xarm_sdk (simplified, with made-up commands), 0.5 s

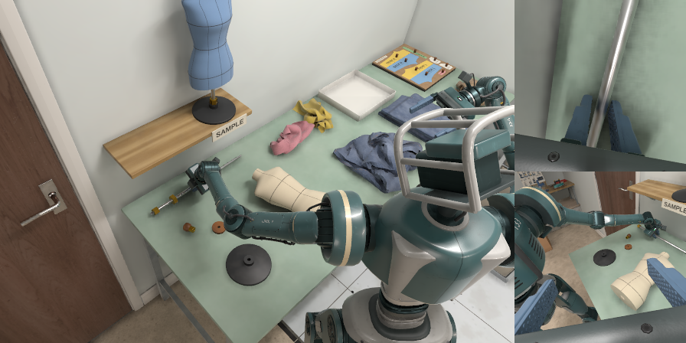R 389 -85 492, -31 87 -40, 94 35 3, 110. L 524 651 24, 35 38 -86, -61 -60 -52, 22. Base. Camera -475 447 1201, 68 -3 -74, -1 -100 4
right.set_servo_cartesian([389.1, -84.9, 492.4, 175.9, -66.7, 114.0])
right.set_gripper_position(850)
left.set_servo_cartesian([523.7, 651.2, 24.1, -148.8, 1.2, -44.9])
left.set_gripper_position(167)
base.move(0.0, 0.0, 0.0)

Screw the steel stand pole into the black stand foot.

right.set_servo_cartesian([389.2, -85.0, 492.4, 175.9, -66.7, 114.0])
left.set_servo_cartesian([523.9, 651.9, 22.3, -148.8, 1.2, -44.4])
left.set_gripper_position(0)
base.move(-0.1, -0.1, 0.0)
